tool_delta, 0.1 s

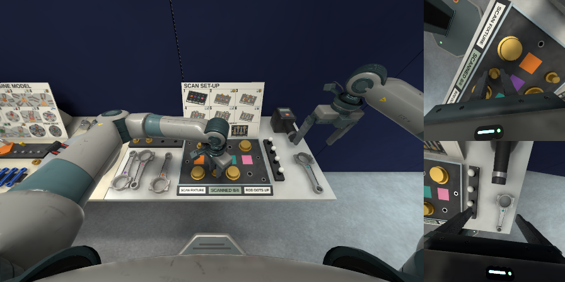R 416 449 372, 0 100 0, 100 0 0, 128. L 14 576 302, 0 100 0, -64 0 77, 34. Base. Head 0 50. Camera 602, 0 77 64, 100 0 0

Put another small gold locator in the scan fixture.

R500500500 L505514467 B500500500 E499500
